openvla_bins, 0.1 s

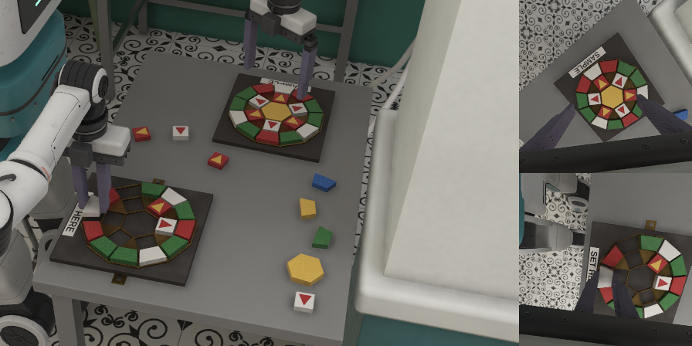R -289 51 1388, -8 73 67, 98 17 -8, 26. L 32 -195 1615, -8 73 68, 76 48 -43, 128. Base. Camera 1896, 8 -73 -68

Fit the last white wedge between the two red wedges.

127 131 131 128 128 128 34 128 128 128 128 128 128 255 128 128 128
